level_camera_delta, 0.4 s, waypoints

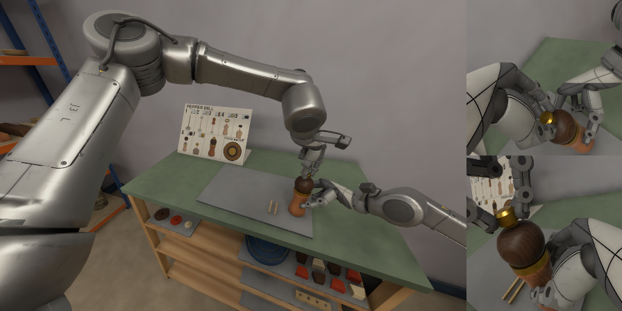R 231 391 385, -80 58 10, 13 0 99, 37, tips 14 24 134, 27 76 135, 8 77 135, -11 46 60. L 225 283 384, -1 100 1, -70 0 -71, 16, tips 16 -35 134, 26 -66 136, 6 -67 135, -11 -45 61. Base. Head 17 30. Camera 462, 0 50 87, 100 0 0

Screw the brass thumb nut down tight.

R499505500500500500485t503533490i498482495m498483494r500500500 L500500504499545499501t500501500i500499500m500499500r500499500 B500500500
